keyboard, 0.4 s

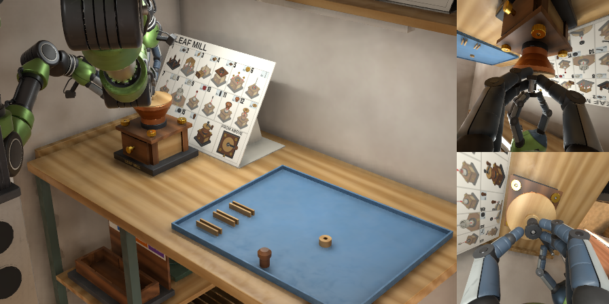R -225 642 1784, -1 100 -4, -38 -5 -93, 24, tips 0 -23 145, 12 18 146, -12 19 146. L -307 682 1779, 82 57 2, -2 0 100, 4, tips 0 13 145, 12 -8 147, -12 -9 145. Base. Camera 880, -1 44 90, 100 3 0

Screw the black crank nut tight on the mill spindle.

R> f5 s1 e36 x7 thumb 0 4 -1 index 0 -3 0 middle 0 -4 0 L> x4
